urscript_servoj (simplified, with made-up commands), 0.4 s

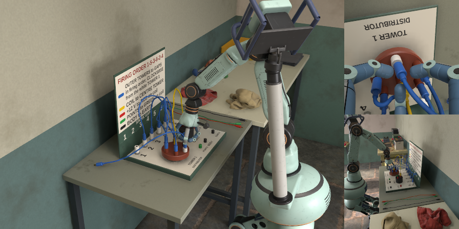R joints -5 2 126 16 37 -58, 357 78 117, 9 19 -98, 62 76 20, 27, tips 0 -22 133, 19 11 132, -19 8 132. Torso joints 193. Base. Camera -289 1432 1048, 41 -78 -47, -88 -47 0
servoj([-0.0910, 0.0292, 2.2010, 0.2725, 0.6397, -1.0197])
rq_move(206)
set_thumb([0.000, -0.022, 0.133])
set_index([0.019, 0.011, 0.132])
set_middle([-0.019, 0.008, 0.132])
set_torso([0.193])
set_base([0.000, 0.000, 0.0000])

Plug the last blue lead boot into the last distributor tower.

servoj([-0.1915, 0.1001, 2.0788, -0.0087, 0.8095, -0.6524])
rq_move(207)
set_middle([-0.018, 0.011, 0.133])
set_base([0.000, 0.000, 0.0003])
